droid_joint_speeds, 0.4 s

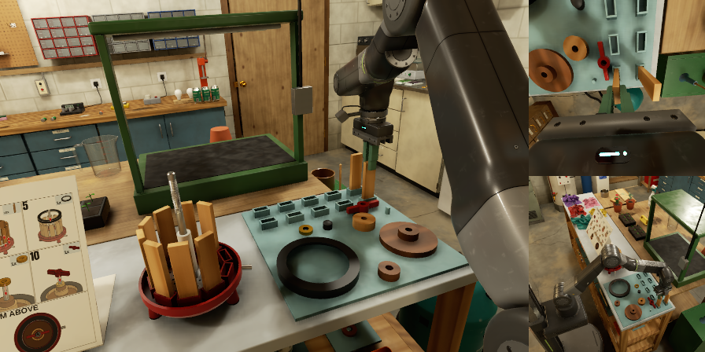R joints 13 54 53 0 73 -104, 677 -210 129, 0 0 -100, 100 1 0, 11. Torso joints 514. Base. Camera -14 273 471, 88 -24 -41, -29 -96 -7

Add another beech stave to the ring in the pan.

[-0.02, -0.13, -0.09, 0.00, 0.22, -0.03, 1.00, 0.000, 0.000, 0.000, 0.000]
